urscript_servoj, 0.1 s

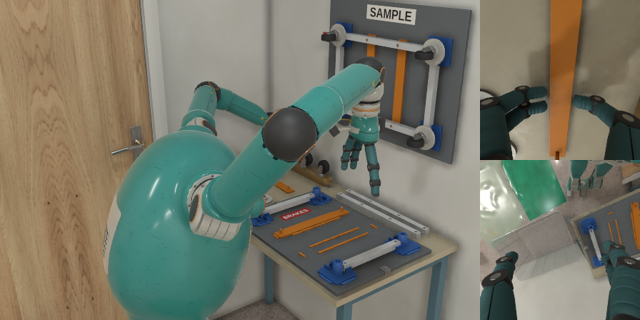R joints -5 140 51 101 139 -95 -46, 366 -243 1191, 0 0 -100, 0 100 0, 126, tips 0 -75 146, 12 74 147, -12 74 147. L joints 61 101 -78 79 -68 59 6, 376 630 811, -1 0 -100, 95 31 -1, 34, tips 0 26 130, 12 -25 131, -12 -25 130. Torso joints 446. Base. Camera -112 -1285 1691, 17 91 -38, 98 -20 -3
servoj([-0.0793, 2.4401, 0.8903, 1.7684, 2.4188, -1.6558, -0.8004]) # right
rq_move(0) # right
set_thumb([0.000, -0.075, 0.146]) # right
set_index([0.012, 0.074, 0.147]) # right
set_middle([-0.012, 0.074, 0.147]) # right
servoj([1.0597, 1.7624, -1.3580, 1.3743, -1.1944, 1.0267, 0.1078]) # left
rq_move(186) # left
set_thumb([0.000, 0.026, 0.130]) # left
set_index([0.012, -0.025, 0.131]) # left
set_middle([-0.012, -0.025, 0.130]) # left
set_torso([0.446])
set_base([0.000, 0.000, 0.0000])

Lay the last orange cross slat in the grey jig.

servoj([1.0503, 1.7512, -1.3614, 1.3678, -1.1948, 1.0119, 0.1065]) # left
rq_move(185) # left
set_base([0.000, 0.000, 0.0001])
